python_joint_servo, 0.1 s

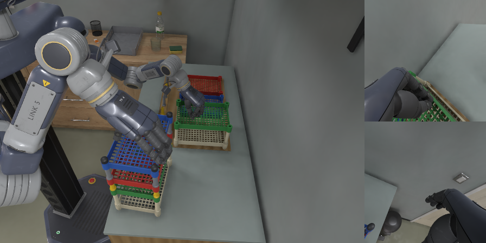R joints 29 102 -37 71 56 -113 27, 559 -210 526, 0 0 -100, 100 0 0, 96, tips 15 -12 123, 21 106 124, 4 106 125, -13 107 122, -28 104 102. L joints 40 50 -47 93 34 -88 13, 572 235 211, -1 -1 -100, -99 10 1, 0, tips 13 -43 125, 21 -50 125, 4 -51 125, -12 -50 122, -28 -53 110. Torso joints 643. Base. Camera 733 -520 945, -19 68 -71, 95 30 4
right.servo_j([0.502, 1.779, -0.641, 1.242, 0.985, -1.979, 0.476])
right.gripper.move(0.096)
right.move_thumb(0.015, -0.012, 0.123)
right.move_index(0.021, 0.106, 0.124)
right.move_middle(0.004, 0.106, 0.125)
right.move_ring(-0.013, 0.107, 0.122)
right.move_little(-0.028, 0.104, 0.102)
left.servo_j([0.700, 0.876, -0.825, 1.621, 0.585, -1.534, 0.232])
left.gripper.move(0.000)
left.move_thumb(0.013, -0.043, 0.125)
left.move_index(0.021, -0.050, 0.125)
left.move_middle(0.004, -0.051, 0.125)
left.move_ring(-0.012, -0.050, 0.122)
left.move_little(-0.028, -0.053, 0.110)
torso.move(0.643)
base.move(0.000, 0.000, 0.000)

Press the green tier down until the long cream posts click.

right.servo_j([0.503, 1.775, -0.642, 1.246, 0.985, -1.978, 0.477])
left.servo_j([0.625, 0.988, -0.800, 1.380, 0.628, -1.419, 0.177])
left.move_thumb(0.015, -0.049, 0.123)
left.move_index(0.021, -0.047, 0.124)
left.move_middle(0.004, -0.050, 0.124)
torso.move(0.644)
